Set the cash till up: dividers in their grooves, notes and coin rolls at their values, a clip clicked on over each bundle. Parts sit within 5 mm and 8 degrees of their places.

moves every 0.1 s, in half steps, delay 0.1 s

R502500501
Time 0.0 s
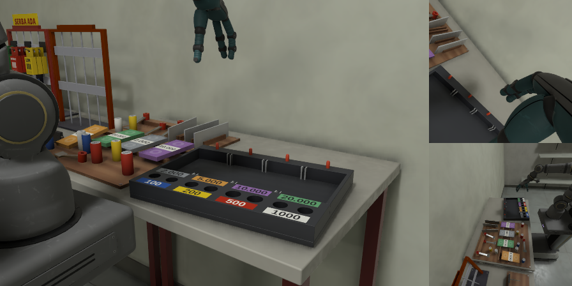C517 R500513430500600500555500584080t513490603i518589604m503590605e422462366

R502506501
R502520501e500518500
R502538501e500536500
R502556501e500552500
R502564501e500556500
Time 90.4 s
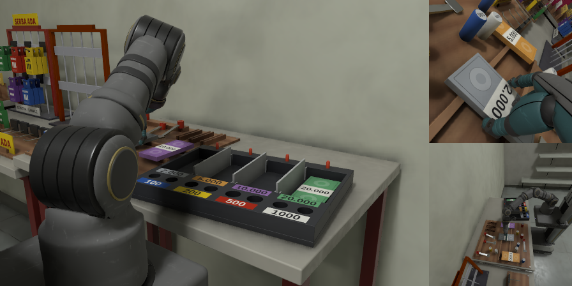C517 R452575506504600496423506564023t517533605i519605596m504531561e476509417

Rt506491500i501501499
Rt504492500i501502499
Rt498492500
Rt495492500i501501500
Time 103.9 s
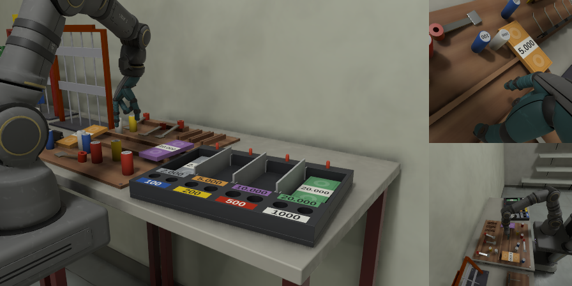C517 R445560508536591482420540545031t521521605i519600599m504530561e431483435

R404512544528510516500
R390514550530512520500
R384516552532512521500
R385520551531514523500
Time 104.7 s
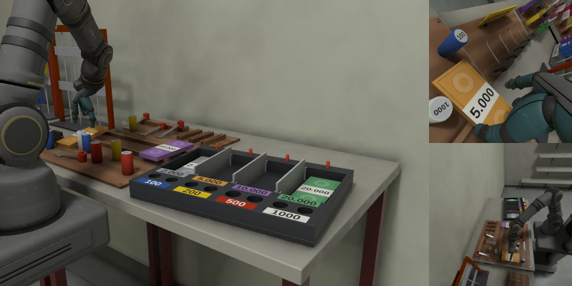C517 R411567523516598507423508563032t521521605i519601598m504530561e427483436

hold
hold
hold
hold
hold
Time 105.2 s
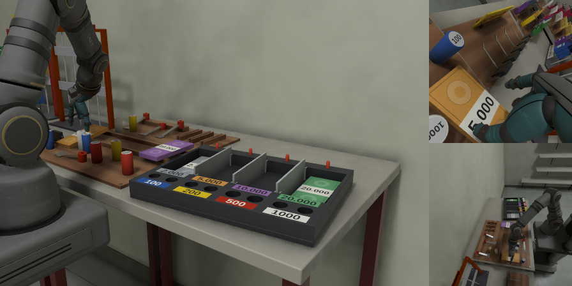C517 R409569524514599509423505564032t521521605i519601598m504530561e428483437

Rt498488499i499488506
hold
hold
hold
hold
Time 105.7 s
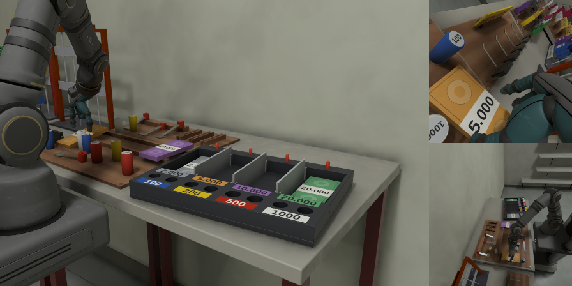C517 R409569524514599509423505564037t519510605i518590604m504530561e428483437

hold
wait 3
R500512500500496500500
R499526502503492499500
R499536502
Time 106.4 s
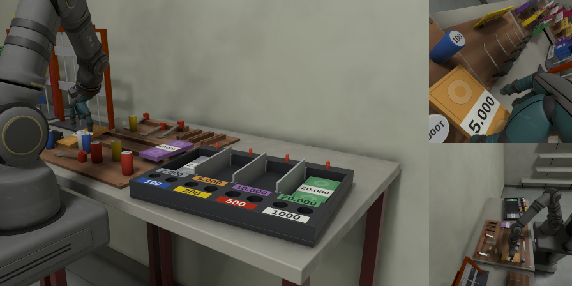C517 R409570524514599509422505562038t519509604i518589604m504530561e428484437

R500534500500494500500
R500524500
R501512498500498500500
hold
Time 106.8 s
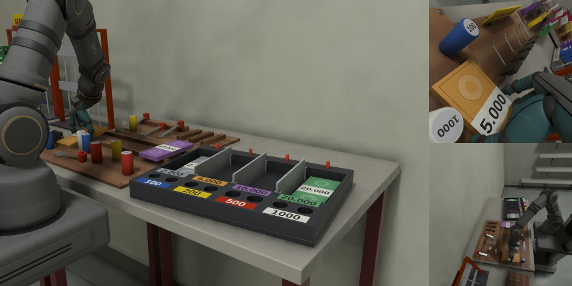C517 R409575524514599510420505560038t519509604i518589604m504530561e430486440

hold
Rt501500500
Rt500499500
Rt503507500
Rt501512500
Rt499513500
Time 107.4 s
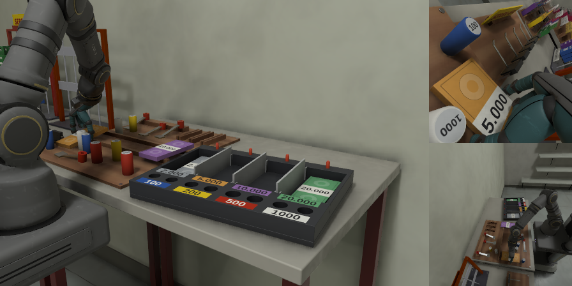C517 R409575524514598510420505560036t520512605i518590604m504530561e431486440

Rt498513499i499499500
Rt499513499i499497501
Rt500513499i499495502
Rt502512499i499497502
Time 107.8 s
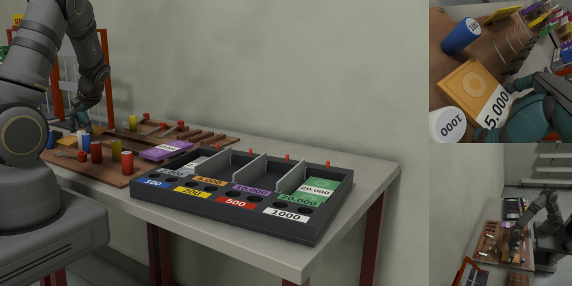C517 R409575524514598510420505560030t519519605i518593603m504530561e431486440

Rt502512499i500497502
Rt502512499
hold
hold
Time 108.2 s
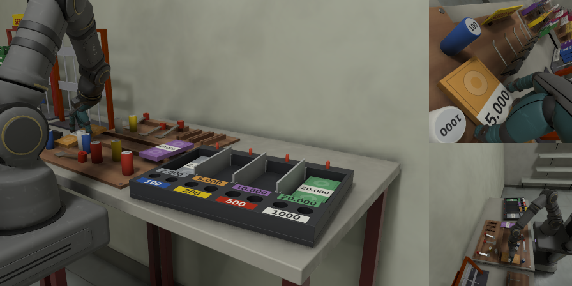C517 R409575524514598510420505560029t520522606i518596601m504530561e430485440

R502476501
R503450499500502500500
R513426494501508503500
R524418485504518505500
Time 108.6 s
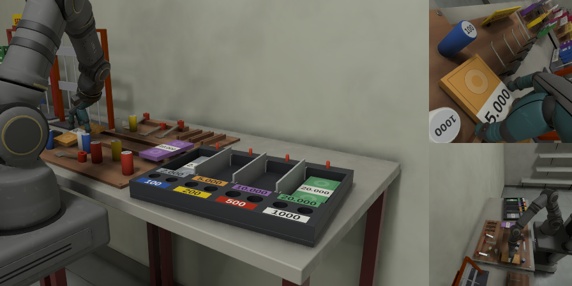C517 R409571524514598510421505561028t520523606i518597601m504530561e428483437

R541428474506530509500
R551446467507540512500
R556466463506544513500
R559476462506546513500
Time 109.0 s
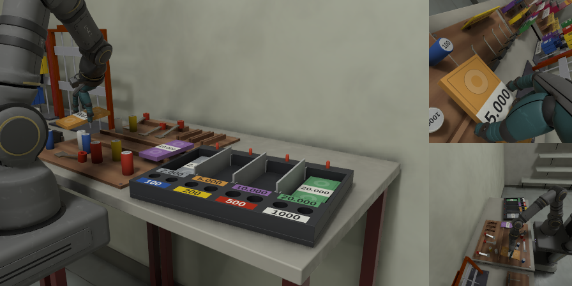C517 R416559520511599511432499573028t520523606i518597601m504530561e422479426

R559484462504546512500
R560488461504546512500
R558492459504546512500
R558496459504546512500
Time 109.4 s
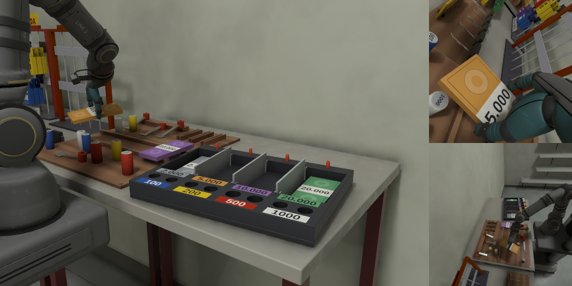C517 R425557514507599511454493589028t520523606i518597601m504530561e415477419

R557496461504546512500
R557498461503546514500
R557498461503546514500
R556498458503546514500
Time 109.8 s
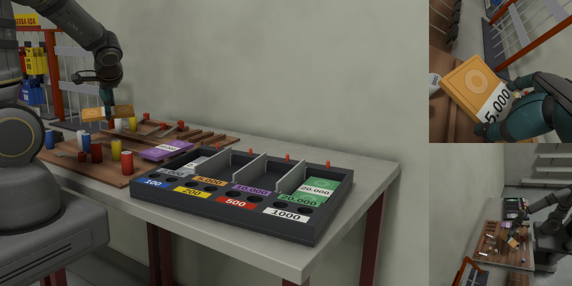C517 R434556508502599512480488597028t520523606i518597601m504530561e409477415

R556498458501546513500
R556498458501546513500
R555498460500546514500
R556498458500546514500
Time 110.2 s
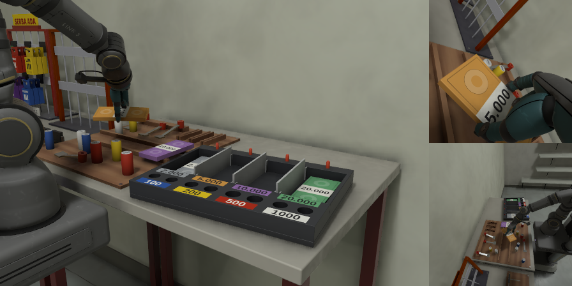C517 R444556501498599513508487599028t520523606i518597601m504530561e405477412

R556498458498546513500
R555498457498546513500
R554496459498546513500
R554496459497546515500
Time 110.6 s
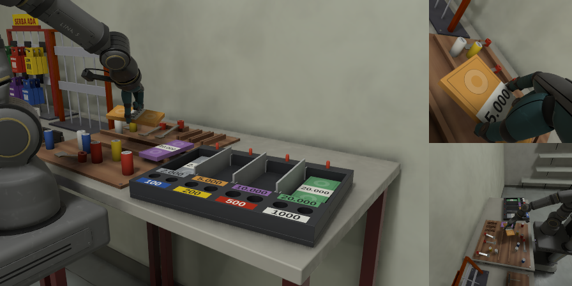C517 R453556494493599514535489593028t520523606i518597601m504530561e402477411

R555498457496546514500
R555498457496546514500
R555498457496546514500
R555498457496546514500
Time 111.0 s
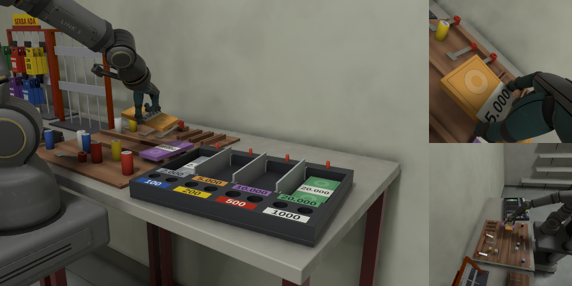C517 R461555487488598514559495581028t520523606i518597601m504530561e400478412

R553498456496546514500
R553498456496546514500
R553498456494546513500
R553496456493544514500e504502527
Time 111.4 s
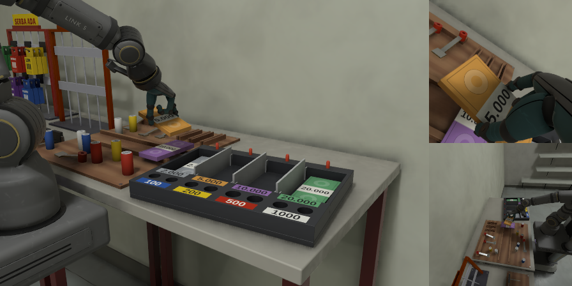C517 R470555480484597516578503562028t520523606i518597601m504530561e399478415

R552498455493544514500e507500529
R552498455493544514500e514500526
R552498455493546514500
R552498455492546516500
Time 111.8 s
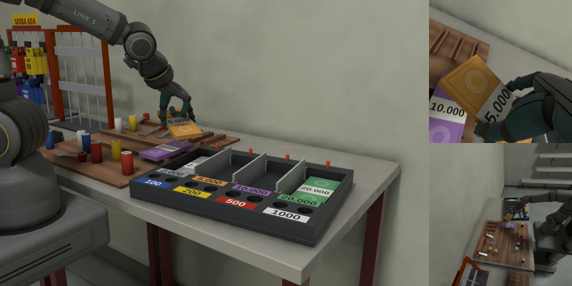C517 R479555472480597516591512540028t520523606i518597601m504530561e401478419

R553498453490546515500
R553498453490544515500
R553498453490544515500
R550498454490544515500
